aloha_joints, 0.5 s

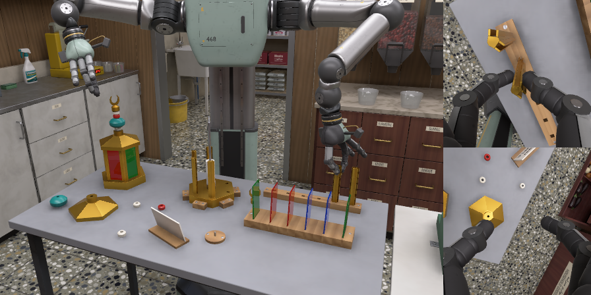R joints 129 75 -118 109 -71 21 111, 521 -358 1243, 26 35 -90, 91 22 35, 53, tips 0 -36 145, 23 103 129, 0 35 147, -23 103 129. L joints 96 58 -126 112 -66 -20 -83, 455 381 981, 10 21 -97, 70 -71 -8, 7, tips 0 14 145, 23 -102 129, 0 -10 147, -23 -103 129. Torso joints 909. Base. Camera 1613 140 1489, -93 -10 -36, -10 99 -2
[1.676, 1.004, -2.193, 1.952, -1.153, -0.353, -1.456, 0.05, 0.000, 0.014, 0.145, 0.023, -0.102, 0.129, 0.000, -0.010, 0.147, -0.023, -0.103, 0.129, 2.256, 1.315, -2.062, 1.902, -1.243, 0.359, 1.939, 0.42, 0.000, -0.036, 0.145, 0.023, 0.103, 0.129, 0.000, 0.035, 0.147, -0.023, 0.103, 0.129, 0.909, 0.000, 0.000, 0.000]

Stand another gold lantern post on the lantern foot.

[1.746, 0.995, -2.149, 2.056, -1.262, -0.318, -1.375, 0.00, 0.000, -0.007, 0.133, 0.023, -0.094, 0.136, 0.000, 0.021, 0.127, -0.023, -0.095, 0.136, 2.256, 1.316, -2.062, 1.901, -1.243, 0.360, 1.938, 0.42, 0.000, -0.036, 0.145, 0.023, 0.102, 0.129, 0.000, 0.034, 0.147, -0.023, 0.102, 0.129, 0.909, 0.000, 0.000, 0.000]
